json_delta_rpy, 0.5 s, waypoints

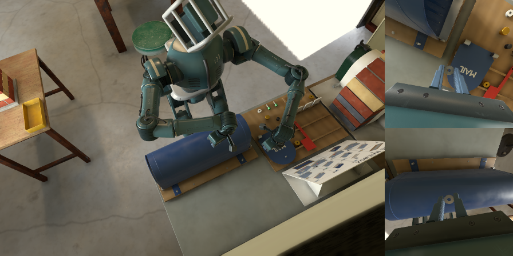R 421 -97 1039, -12 -17 -98, 21 -97 14, 23. L 492 159 889, -19 -4 -98, -19 98 0, 23. Base. Camera 826 -310 2023, -47 13 -87, 42 90 -9

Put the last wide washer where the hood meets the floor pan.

{"right": {"position": {"x": 33.8, "y": -128.9, "z": -65.1}, "rotation": {"roll": 4.0, "pitch": 3.7, "yaw": -0.1}, "grip": 0.18}, "left": {"position": {"x": -13.3, "y": -104.3, "z": -51.9}, "rotation": {"roll": 0.1, "pitch": 0.5, "yaw": 0.5}, "grip": 0.18}}
